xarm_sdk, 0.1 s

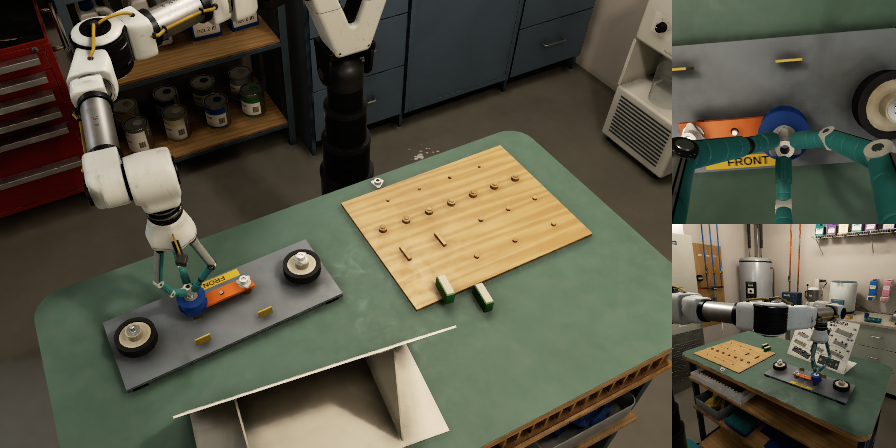R 484 -588 97, -1 0 -100, -54 -84 1, 11, tips 0 -11 199, 10 6 199, -12 6 199. Base. Camera 1289 -651 1066, -62 29 -73, 45 89 -2
arm.set_servo_cartesian([484.1, -587.5, 96.9, 179.7, 0.6, -32.5])
arm.set_gripper_position(53)
arm.move_thumb(0.0, -10.7, 198.5)
arm.move_index(9.8, 6.4, 198.7)
arm.move_middle(-11.5, 6.3, 198.9)
base.move(0.0, 0.0, 0.0)

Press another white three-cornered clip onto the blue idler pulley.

arm.set_servo_cartesian([484.6, -587.8, 85.7, 179.7, 0.5, -32.4])
arm.set_gripper_position(0)
arm.move_thumb(0.0, -0.9, 195.2)
arm.move_index(-3.9, 0.7, 193.7)
arm.move_middle(3.8, -2.5, 192.9)
base.move(0.0, -0.2, 0.0)
